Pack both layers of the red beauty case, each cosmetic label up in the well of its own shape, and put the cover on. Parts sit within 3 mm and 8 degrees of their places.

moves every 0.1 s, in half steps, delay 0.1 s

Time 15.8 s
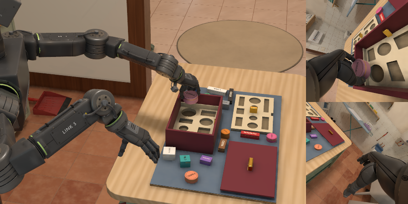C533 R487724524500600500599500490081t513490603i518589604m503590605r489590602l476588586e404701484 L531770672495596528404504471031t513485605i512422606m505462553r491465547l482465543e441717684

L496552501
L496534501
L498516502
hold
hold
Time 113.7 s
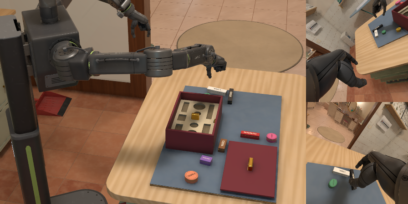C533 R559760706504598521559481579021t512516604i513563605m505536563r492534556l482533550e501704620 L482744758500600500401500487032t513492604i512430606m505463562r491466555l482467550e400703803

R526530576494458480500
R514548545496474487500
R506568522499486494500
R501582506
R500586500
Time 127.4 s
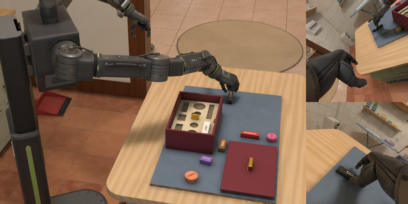C533 R577784706518597518597486481018t512519604i513560605m506537562r492534555l482533550e498723647 L482744758500600500401500487032t513492604i512430606m505463562r491466555l482467550e400703803

R499512496
R499526494
R499530496
R499524496
R498512498
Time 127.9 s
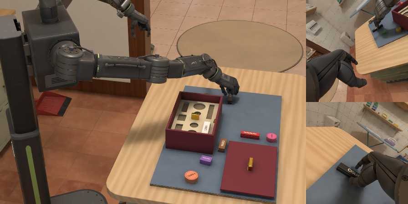C533 R577788706517597518597486481018t512519604i513560605m506537562r492534555l482533550e497725648 L482744758500600500401500487032t513492604i512430606m505463562r491466555l482467550e400703803

hold
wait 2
Rt500502500i500499500
Rt500504500i500497500
hold
Rt500504500i500497500
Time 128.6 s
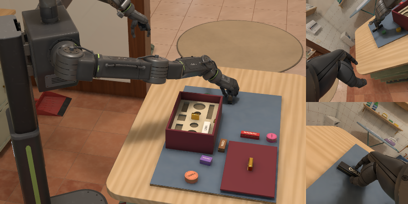C533 R577789706518597518597486481013t513522604i513558605m506537562r492534555l482533550e497727649 L482744758500600500401500487032t513492604i512430606m505463562r491466555l482467550e400703803

Rt500503500i500497500
Rt500503500i500497500
Rt500503500i500496500
Rt500503500
Rt500503500i500496500
Ri500498499
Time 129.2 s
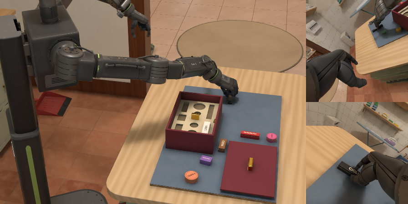C533 R577789706518597518597486481008t513525604i513554605m506537562r492534555l482533550e497726649 L482744758500600500401500487032t513492604i512430606m505463562r491466555l482467550e400703803

Rt501507498i501493498m500500498r500500499l500500498
Rt501511496i502489496m500500497r500500497
Ri502490497l501500498
R496488497t501511497i502489497m500500497l501500498
R497472495r500500498
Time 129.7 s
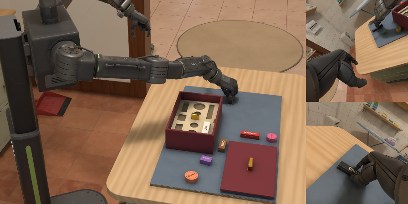C533 R577789706517597518597486481006t513527604i513553605m506537560r492534553l482533548e497727649 L482744758500600500401500487032t513492604i512430606m505463562r491466555l482467550e400703803

R495444493m500500497r500500498l500500498e514462480
R492420488r500500498l500500498
R481400472498500500500
R469392449496500497500m500500498r500500498l500500498
R453400419494500497500
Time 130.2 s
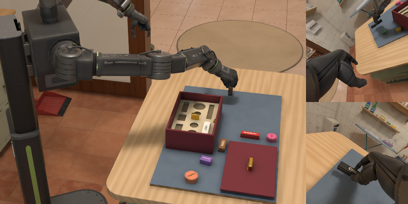C533 R575773702519597517597485481006t513527604i514553605m506537556r492533550l482533545e501715638 L482744758500600500401500487032t513492604i512430606m505463562r491466555l482467550e399703803

R439416394493500495500e506438365
R428446378493502495500m500500498r500501499l500501499e491452360
R422470369493502495500e480464364
R421490371493502497500
R424496377493502497500
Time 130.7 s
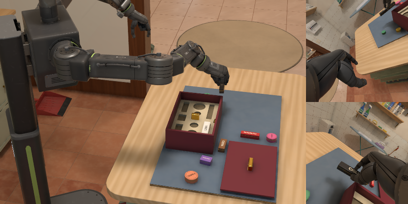C533 R561761677524596512596478481006t513527604i514553605m506537553r492534548l482534543e499705608 L482744758500600500401500487032t513492604i512430606m505463562r491466555l482467550e399703803

R437502396492502498500m500501499r499501499l500501499
R451506419494502499500
R469518449
R483532472496500499500
R492548488e502516502
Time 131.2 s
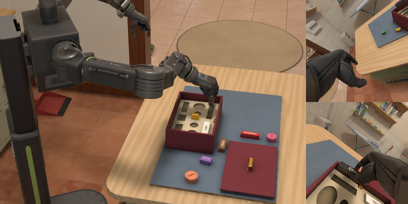C533 R551764661526596509595476481006t513527604i514553605m506538552r491535547l482535543e493707592 L482744758500600500401500487032t513492604i512430606m505463562r491466555l482467550e400703803

R497552495e506516509
R496544499
R496532499
R498516500
hold
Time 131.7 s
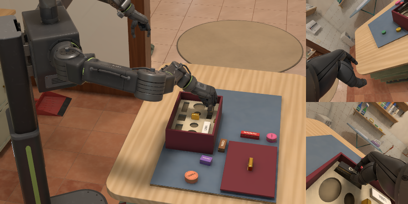C533 R551772661526596508595476481006t513527604i514553605m506538552r491535547l482535543e494710594 L482744758500600500401500487032t513492604i512430606m505463562r491466555l482467550e400703803

hold
hold
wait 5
R498504500500506498500
R496508501500510498500
R496512501
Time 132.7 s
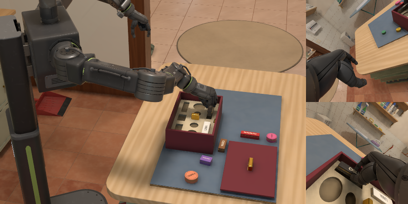C533 R551773661527596508595476479006t513527604i514553605m506538552r491535547l482535543e494710594 L482744758500600500401500487032t513492604i512430606m505463562r491466555l482467550e400703803

R496510499
R496508499
R496504499
R498502502503500507500
R502502502505500515500t502511497i501490497r500501500
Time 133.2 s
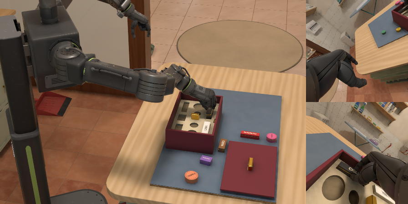C533 R551775661526596507594476477006t513527604i514553605m506538552r491535547l482535543e495711596 L482744758500600500401500487032t513492604i512430606m505463562r491466555l482467550e400703803

R504504501509500518500
R505504497513500515500
R501504494513500509500
R500504492512500502500
hold
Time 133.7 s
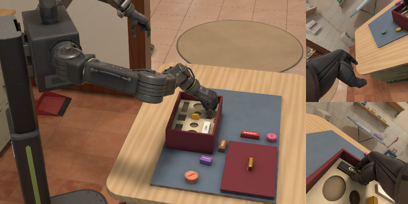C533 R551777661517597515596487475006t513527604i513553605m506538552r491536547l482535543e494711594 L482744758500600500401500487032t513492604i512430606m505463562r491466555l482467550e400703803

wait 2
Rt501508498i501492498
Rt500503499i500497499
Rt500499500i500501500
Rt500499500i500501500
Rt500498500i500502500
Rt500498500i500502500
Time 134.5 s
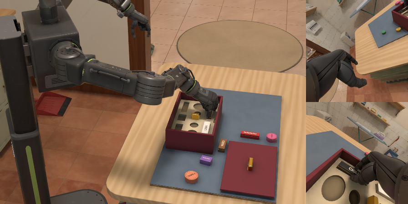C533 R551777661517597516596487475009t513525604i513554605m506538552r491536547l482535543e493712593 L482744758500600500401500487032t513492604i512430606m505463562r491466555l482467550e400703803

Ri500502500
Rt500498500i500501500m500499503r500500501l500499502
R498496500m500498506r500497503l500499503
R498488500m500498506r500498505l501498504
R498476500t500499500i500501500m499500505r500499503l501499504
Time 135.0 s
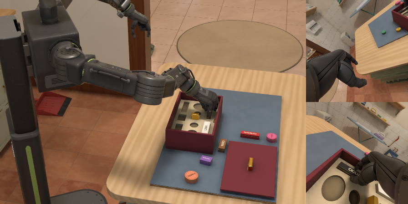C533 R551777661517597516596487475012t513522604i513556605m506536557r491534549l481534545e493712593 L482744758500600500401500487032t513492604i512430606m505463562r491466555l482467550e400703803

R500454498m499500504r500500502l500500503
R505436495500500502500m500501503r500500502l500500502e498470491
R519432485497500504500m500500502e495466493
R531440478497502506500r500500502l500500501e497468495
R528464481r500500502l500500501
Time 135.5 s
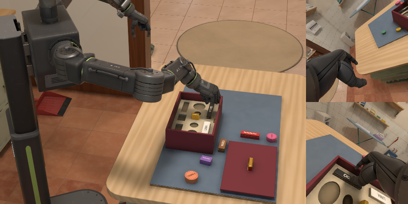C533 R552767660517597516596488475013t513522604i513557605m505537562r491534553l482533549e492707591 L482744758500600500401500487032t513492604i512430606m505463562r491466555l482467550e400703803

R516480489498500502500
hold
hold
hold
R507498493500500502500t500497500i500503500
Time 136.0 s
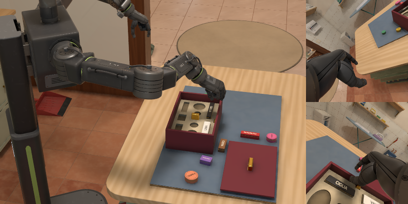C533 R556763657515598514596489475013t513522604i513557605m505536562r491534555l482533550e492705591 L482744758500600500401500487032t513492604i512430606m505463562r491466555l482467550e400703803

R517498485497500504500t500491500i500508500
R531498478495502505500t500486500i500513500
R538498473495502505500t500483500i499516500
R545498470495502505500t500482500i500518500
R547498468495500505500t500482499i500517499
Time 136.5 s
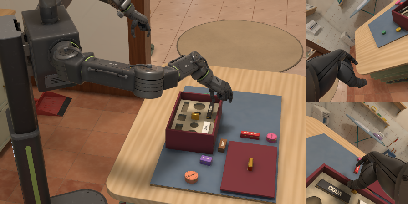C533 R563763653511599511596492475041t513503605i513577606m505536562r491534555l482533550e493705592 L482744758500600500401500487032t513492604i512430606m505463562r491466555l482467550e400703803

R552498463493500507500t500486498i500512498
R557498460493500507500
R561498459493502507500e514494531
R561500461493502507500t500499500
R556504464493502507500
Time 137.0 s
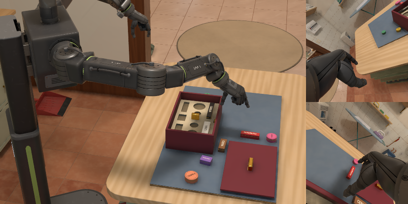C533 R574763645506600506597496475060t513489603i513586605m505536562r491534555l482533550e494705595 L482744758500600500401500487032t513492604i512430606m505463562r491466555l482467550e400703803

R549508467493500507500i500503499
R543514470493500505500
R536518474493500503500
R529524479495500503500
R519528485
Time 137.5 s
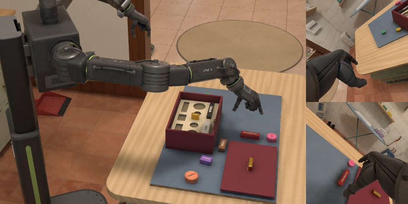C533 R585766638501600501597500475061t513489603i513589604m505536562r491534555l482533550e498707604 L482744758500600500401500487032t513492604i512430606m505463562r491466555l482467550e400704803

R512534488
R507538493498502500500
R503542494
R500542498
R498542500
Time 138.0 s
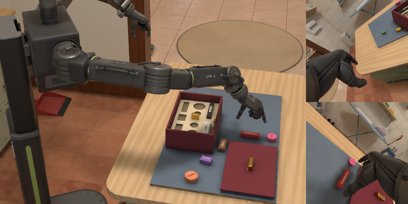C533 R587774637500600500597500474061t513489603i513589604m505536562r491534555l482533550e499711607 L482744758500600500401500487032t513492604i512430606m505463562r491466555l482467550e400704803

R498536500
R496534499
R496528499
R496524499
R498516500
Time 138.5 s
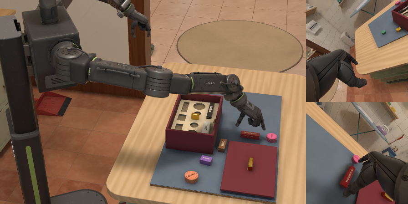C533 R587782637500600500596500474061t513489603i513589604m505536562r491534555l482533550e499716609 L482744758500600500401500487032t513492604i512430606m505463562r491466555l482467550e400704803

R498512500
R498510500
hold
hold
hold
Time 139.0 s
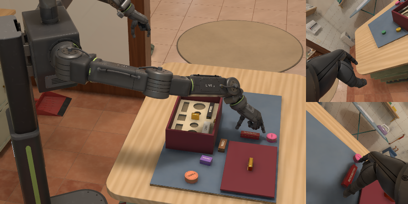C533 R587785637500600500596500474061t513489603i513589604m505536562r491534555l482533550e499717610 L482744758500600500401500487032t513492604i512430606m505463562r491466555l482467550e400704803

R498510500
R498522500
R498526500
R496522499
R496512499e502504513
hold
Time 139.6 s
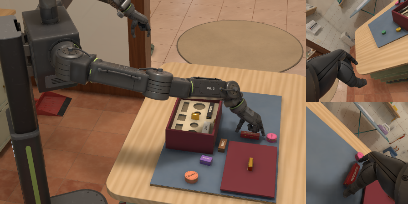C533 R587789637500600500597500474061t513489603i513589604m505536562r491534555l482533550e499720612 L482744758500600500401500487032t513492604i512430606m505463562r491466555l482467550e400704803

hold
hold
hold
Rt500505501i500495501
hold
Rt500505501i500495501
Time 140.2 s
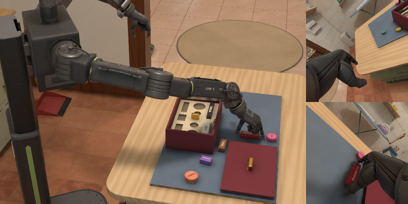C533 R587789637500600500596500474056t513492604i513585605m505536562r491534555l482533550e499719613 L482744758500600500401500487032t513492604i512430606m505463562r491466555l482467550e400703803

Rt500507501i500498500
Rt500506500i500500499
Rt500502500i500503499
Rt500504501i500501500
Rt500509502i500495501m500500498r500500498l501500498
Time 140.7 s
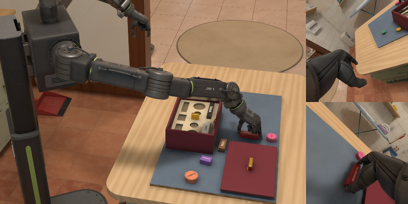C533 R587789637500600500596500474049t513497604i513580607m505536562r491534555l482533550e499719613 L482744758500600500401500487032t513492604i512430606m505463562r491466555l482467550e400703803

Rt500512502i500491501m500500497
Rt500510501r500500497
R498492500i500491501m500500497l501500498
R498480500t500510501r500500498
R491456502500496500500m500500497r500500498l500500498
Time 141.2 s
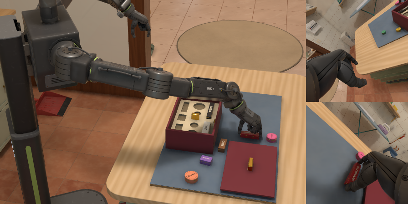C533 R587789637500600500597500474046t513499605i513578607m505536558r492534552l483533547e499719613 L482744758500600500401500487032t513492604i512430606m505463562r491466555l482467550e400703803

R482428507500490498500r500500498l500500498
R464404517502476498500
R444390528503460496500i501491501m500500498r500501498l500500498
R421394538505442497500e465442408 Le504502499
R405410547507430497500e458456410
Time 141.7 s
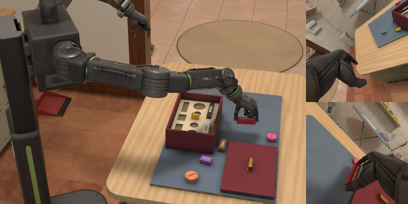C533 R581772640502600501599498489045t512500605i513578607m505536555r492534549l482533544e497711602 L482744758500600500401500487032t513492604i512430606m505463562r491466555l482467550e399703803

R396436553507422497500i500491501m500501498r500501499l500501499e456470420
R391464556508418500500
R391484556508418500500
R393496557510418500500
R393498557510418502500t501510501r500501499l500501500
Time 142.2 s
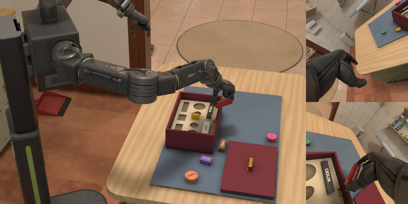C533 R560761652503600506589495545046t512500605i513578607m505537553r492535548l482534543e488705585 L482744758500600500401500487032t513492604i512430606m505463562r491466555l482467550e400703803

R393500559510418502500
R393498557510418502500
R395500557509418504500
R405498551509426504500
R420500544507438505500e510508510
